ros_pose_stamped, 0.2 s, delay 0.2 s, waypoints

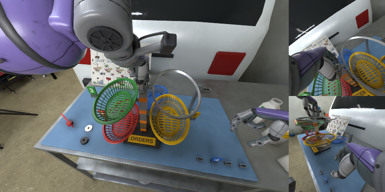R 309 -336 951, -16 47 -87, 94 33 1, 36, tips 15 22 124, 24 72 125, 6 72 125, -10 40 66. L 449 -33 1063, -1 -7 -100, -97 26 0, 21, tips 15 -29 124, 24 -66 126, 7 -66 125, -10 -43 56. Base. Head -6 44. Camera 180 -9 1277, 72 -8 -69, -11 -99 0
right_pose: {position: {x: 0.3091, y: -0.3357, z: 0.9514}, orientation: {x: -0.556, y: -0.790, z: -0.153, w: 0.208}}
right_gripper: {position: 0.0357}
right_thumb: {thumb_x: 0.0153, thumb_y: 0.0215, thumb_z: 0.1244}
right_index: {index_x: 0.0237, index_y: 0.0721, index_z: 0.1252}
right_middle: {middle_x: 0.0065, middle_y: 0.0724, middle_z: 0.1252}
right_ring: {ring_x: -0.0100, ring_y: 0.0403, ring_z: 0.0657}
left_pose: {position: {x: 0.4490, y: -0.0327, z: 1.0628}, orientation: {x: 0.608, y: -0.793, z: 0.023, w: 0.026}}
left_gripper: {position: 0.0214}
left_thumb: {thumb_x: 0.0152, thumb_y: -0.0295, thumb_z: 0.1244}
left_index: {index_x: 0.0237, index_y: -0.0659, index_z: 0.1256}
left_middle: {middle_x: 0.0067, middle_y: -0.0659, middle_z: 0.1252}
left_ring: {ring_x: -0.0100, ring_y: -0.0430, ring_z: 0.0557}
base: {forward: 0.0000, left: 0.0000, turn_left: 0.000}
head: {pan: -0.108, tilt: 0.760}

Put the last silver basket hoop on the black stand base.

right_pose: {position: {x: 0.3102, y: -0.3358, z: 0.9514}, orientation: {x: -0.556, y: -0.790, z: -0.153, w: 0.208}}
right_gripper: {position: 0.0363}
right_thumb: {thumb_x: 0.0153, thumb_y: 0.0216, thumb_z: 0.1244}
right_middle: {middle_x: 0.0065, middle_y: 0.0726, middle_z: 0.1251}
right_ring: {ring_x: -0.0100, ring_y: 0.0404, ring_z: 0.0654}
left_pose: {position: {x: 0.4490, y: -0.0327, z: 1.0626}, orientation: {x: 0.608, y: -0.793, z: 0.023, w: 0.027}}
left_gripper: {position: 0.0258}
left_thumb: {thumb_x: 0.0151, thumb_y: -0.0267, thumb_z: 0.1247}
left_index: {index_x: 0.0237, index_y: -0.0688, index_z: 0.1261}
left_middle: {middle_x: 0.0069, middle_y: -0.0686, middle_z: 0.1255}
left_ring: {ring_x: -0.0100, ring_y: -0.0422, ring_z: 0.0556}
base: {forward: 0.0001, left: -0.0003, turn_left: 0.000}
head: {pan: -0.110, tilt: 0.760}
